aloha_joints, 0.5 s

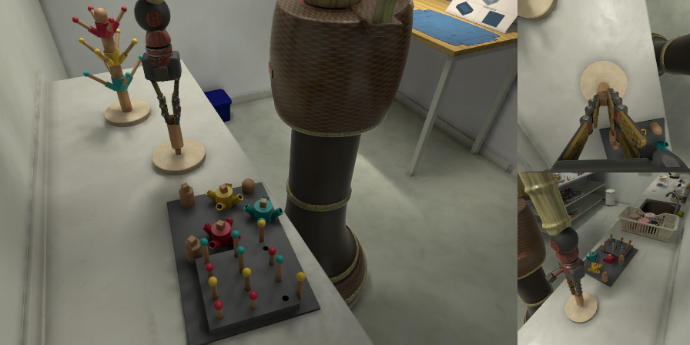R joints -10 29 45 92 1 14 -80, 505 88 156, 0 1 -100, -100 2 0, 14. Torso joints 528. Base. Camera 385 1003 697, -11 -75 -65, -99 15 -1
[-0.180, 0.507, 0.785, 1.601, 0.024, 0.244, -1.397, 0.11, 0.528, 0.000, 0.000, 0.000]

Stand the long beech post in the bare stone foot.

[-0.179, 0.564, 0.796, 1.561, 0.029, 0.217, -1.411, 0.00, 0.528, 0.000, 0.000, 0.000]
